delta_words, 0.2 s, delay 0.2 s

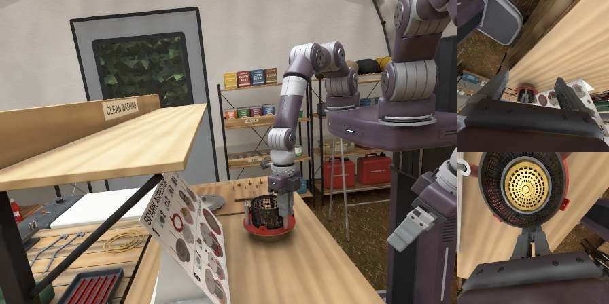R 136 384 752, 0 100 0, 76 0 65, 13. L 321 303 465, -26 87 41, -84 1 -54, 94. Base. Camera 1271, -2 23 97, 99 10 0

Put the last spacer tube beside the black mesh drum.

R up 1 tipaway 0 open 13 L right 0 B500500500
